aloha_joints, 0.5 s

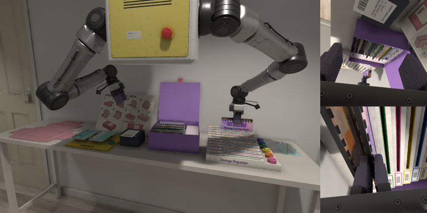R joints 58 55 -94 89 70 -60 -48, 473 -363 951, 0 0 -100, -100 2 0, 8. L joints -17 38 5 135 59 -97 -48, 290 291 1073, 9 -38 -92, 97 24 0, 94. Torso joints 648. Base. Camera -679 -203 1253, 95 26 -20, 26 -96 0
[-0.303, 0.656, 0.095, 2.360, 1.027, -1.688, -0.831, 1.00, 1.014, 0.952, -1.647, 1.556, 1.220, -1.051, -0.839, 0.09, 0.648, 0.000, 0.000, 0.000]

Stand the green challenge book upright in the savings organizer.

[-0.303, 0.656, 0.094, 2.360, 1.027, -1.688, -0.831, 1.00, 1.019, 0.958, -1.645, 1.566, 1.221, -1.058, -0.837, 0.25, 0.648, 0.000, 0.000, 0.000]
